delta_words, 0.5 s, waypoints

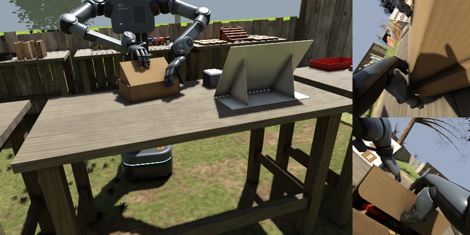R -183 250 1322, 21 90 -39, 42 -44 -79, 62, tips 17 7 123, 27 85 125, 6 85 124, -16 85 121. L -18 332 1244, 13 96 -26, 71 10 70, 85, tips 17 3 124, 28 -98 125, 6 -97 125, -17 -97 121. Base. Camera 1249, -2 39 92, 100 4 0

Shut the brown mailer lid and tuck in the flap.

R down 20 near 1 tipnear 1 close 15t500505500i500501500m500500500r500500500 L down 2 away 1 tipaway 1 close 1t500500500i500503501m500500500r500500500 B500500500
